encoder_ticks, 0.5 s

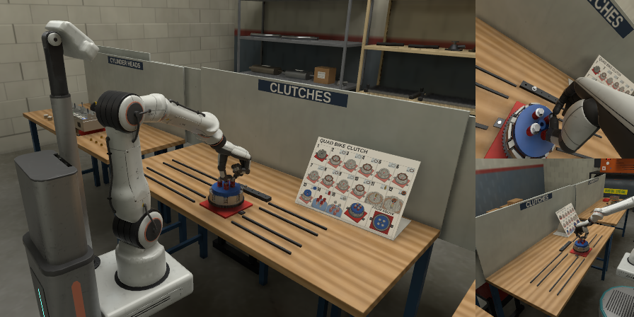R joints -19 -10 125 -40 39 37, 546 120 120, 3 -1 -100, 99 -12 3, 0, tips 24 51 154, 26 80 156, 9 62 105, -14 58 93, -30 55 84. Torso joints 389. Base. Camera -380 -932 755, 62 69 -36, 75 -66 2
1834,1930,3472,1590,2490,2464,0,24,51,154,26,80,156,9,62,105,-14,58,93,-30,55,84,389,0,0,2048

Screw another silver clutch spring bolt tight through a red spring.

1793,1977,3412,1490,2658,2634,0,27,68,146,30,62,147,9,61,96,-14,58,85,-29,57,77,389,0,0,2048
